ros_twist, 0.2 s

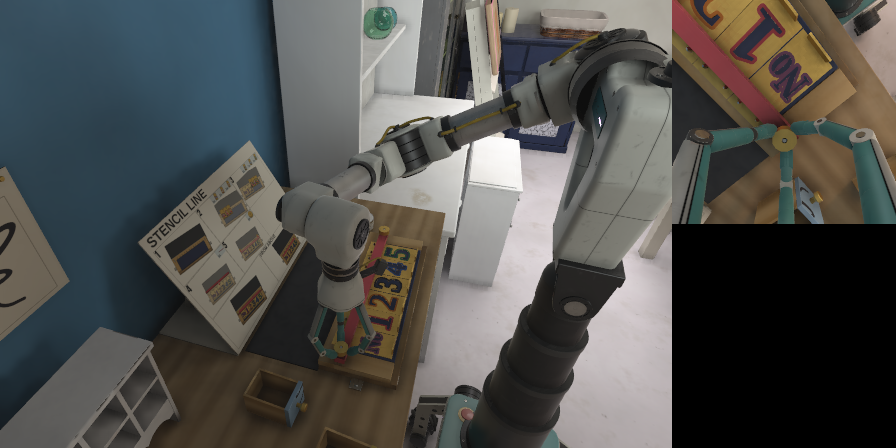R 366 185 54, 0 0 -100, -41 91 0, 20, tips 0 -16 199, 15 6 199, -13 11 199. Base. Camera 176 634 716, 32 -73 -60, -92 -39 -2

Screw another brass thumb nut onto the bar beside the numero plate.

twist: {linear: {x: -0.001, y: -0.001, z: 0.004}, angular: {x: 0.00, y: 0.01, z: -0.38}}
gripper: {position: 0.005}
thumb: {thumb_x: 0.000, thumb_y: 0.000, thumb_z: 0.000}
index: {index_x: 0.000, index_y: 0.000, index_z: 0.000}
middle: {middle_x: 0.000, middle_y: 0.000, middle_z: 0.000}
cmd_vel: {linear: {x: 0.000, y: 0.000}, angular: {z: 0.00}}
